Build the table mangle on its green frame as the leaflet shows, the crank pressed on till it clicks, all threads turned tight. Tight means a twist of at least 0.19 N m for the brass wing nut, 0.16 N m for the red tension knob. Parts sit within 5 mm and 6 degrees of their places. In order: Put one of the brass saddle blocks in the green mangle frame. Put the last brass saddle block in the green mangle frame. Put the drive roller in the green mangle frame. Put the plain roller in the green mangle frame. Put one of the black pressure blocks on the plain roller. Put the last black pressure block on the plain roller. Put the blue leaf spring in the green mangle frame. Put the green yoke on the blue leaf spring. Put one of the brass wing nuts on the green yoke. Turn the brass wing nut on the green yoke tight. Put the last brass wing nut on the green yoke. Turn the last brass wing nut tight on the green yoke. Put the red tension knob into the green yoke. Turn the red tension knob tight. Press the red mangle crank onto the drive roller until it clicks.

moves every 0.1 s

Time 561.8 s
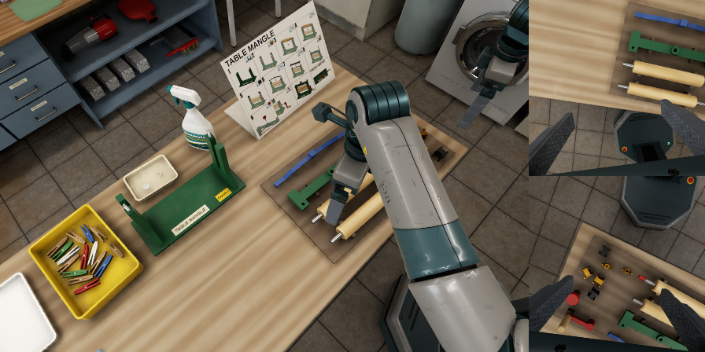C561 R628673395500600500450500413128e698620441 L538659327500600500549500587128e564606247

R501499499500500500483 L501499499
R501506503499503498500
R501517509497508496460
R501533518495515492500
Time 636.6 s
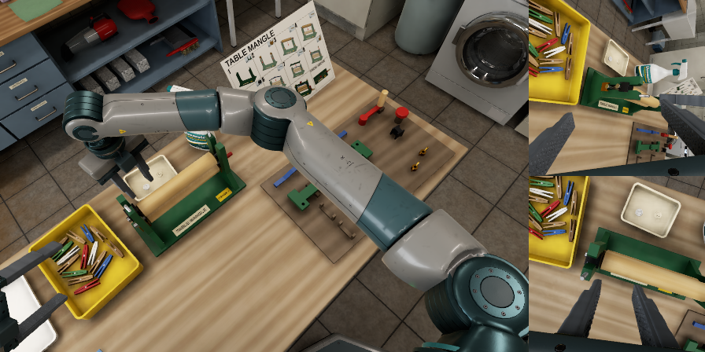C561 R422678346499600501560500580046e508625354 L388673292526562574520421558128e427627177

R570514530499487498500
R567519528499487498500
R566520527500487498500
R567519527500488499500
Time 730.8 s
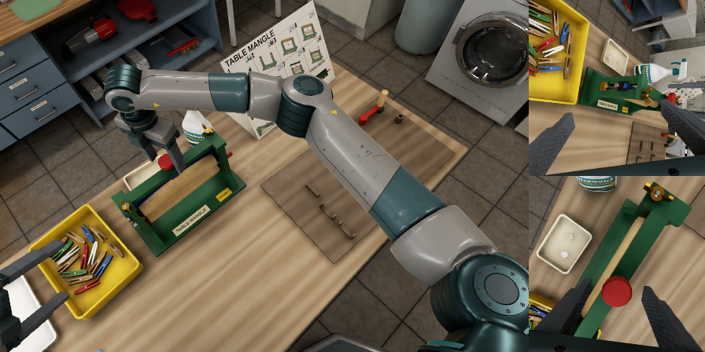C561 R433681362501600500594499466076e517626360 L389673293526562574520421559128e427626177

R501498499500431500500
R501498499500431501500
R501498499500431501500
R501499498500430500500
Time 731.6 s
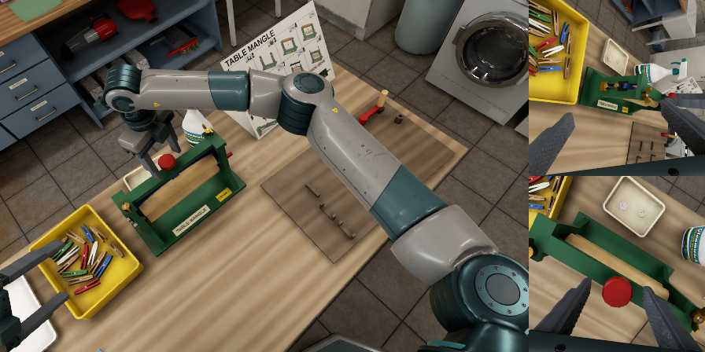C561 R433681362500600500534500594076e518625360 L389673293526562574520421559128e427626177

R501498498500431500500
R501498499500430500500
R501499498500430500500
R501499499500430500500
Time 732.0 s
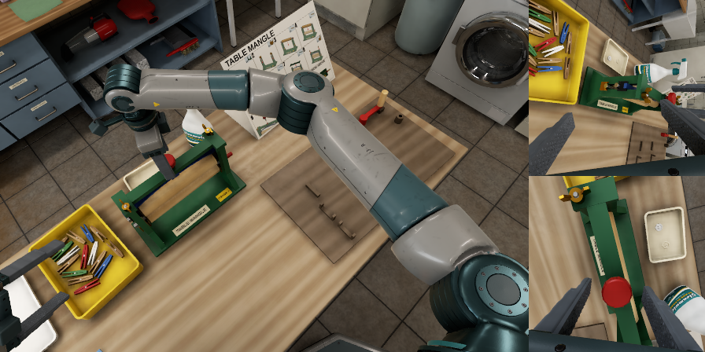C561 R433681362500600500458500591076e518624360 L389673293526562574520421559128e427626177

R501499498500431500500
R501498499500431500500
R501498498500431500500
R501498498500430500500
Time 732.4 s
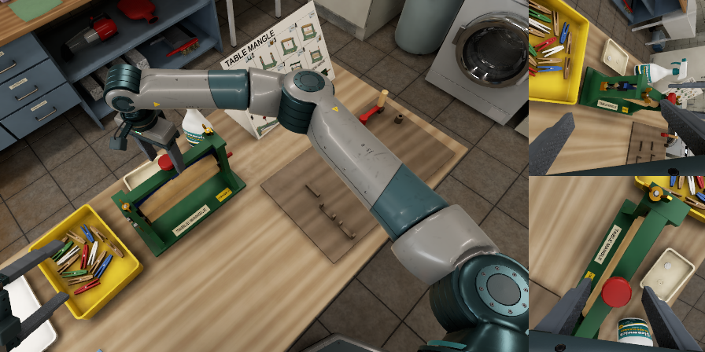C561 R433681362500600500406500535076e518623360 L389673293526562574520421559128e427626177

R501499498500430500500
R501499498500430500500
R501499499500431500500
R501498499500431500500
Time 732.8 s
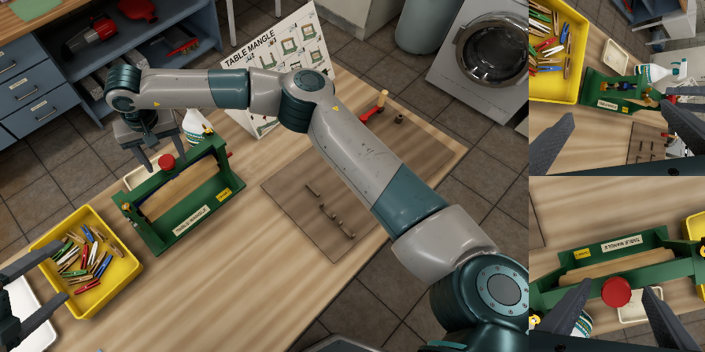C561 R433681362500600500409500458076e518623360 L389673293526562574520421559128e427626177

R501498499500431500500
R501498498500434500500
R501499498500452500500
hold
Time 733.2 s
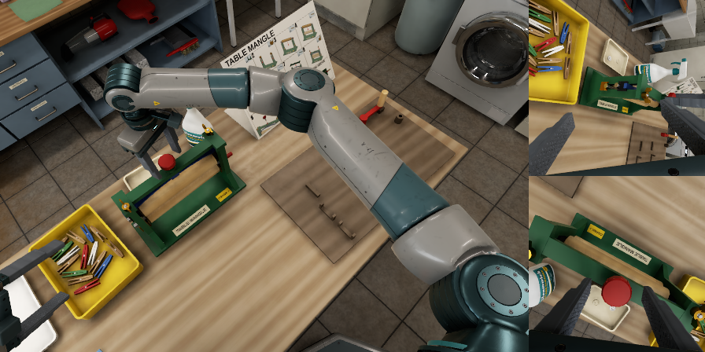C561 R433681362500600500460500408076e518623360 L389673293526562574520421559128e427626177

hold
R501499498501497500460
R501498498501499500460
R501498498500500500460
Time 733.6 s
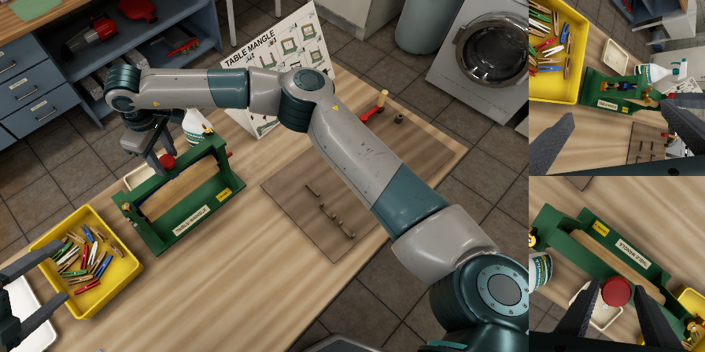C561 R433681362500600500468500405041e518623360 L389673293526562574520421559128e427626177

R501498498500500500460
hold
hold
R501498498500522500500
R501498498500544500500
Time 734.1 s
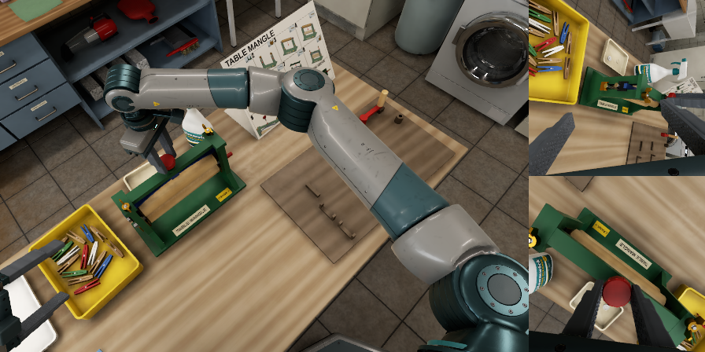C561 R433681362500600500465500406040e518623360 L389673293526562574520421559128e427626177

R501498498500562500500
R501498498500567500500e495500497
R501498498500569500500
R501498498500569500500
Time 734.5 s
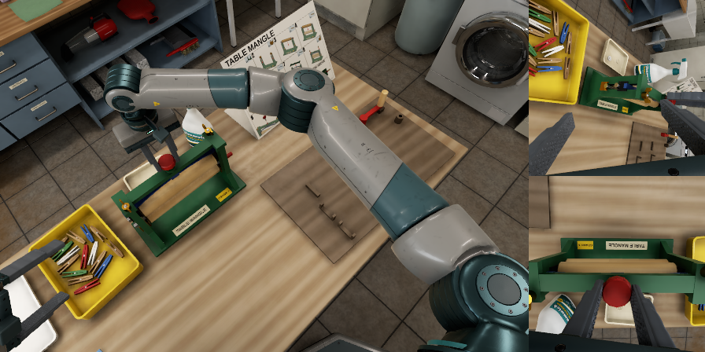C561 R433681362500600500412500452040e518623360 L389673293526562574520421559128e427626177

R501498498500570500500
R501498498500570500500
R501498498500570500500
R501498498500569500500
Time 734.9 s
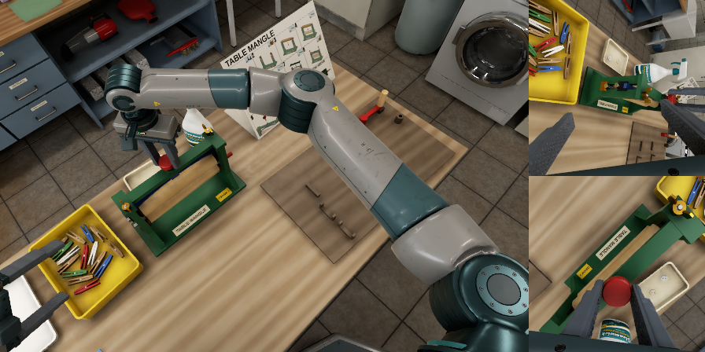C561 R433681362500600500404500529040e518623360 L389673293526562574520421559128e427626177

R501498498500569500500
R500498498500570500500
R500498498500570500500
R500498498500570500500
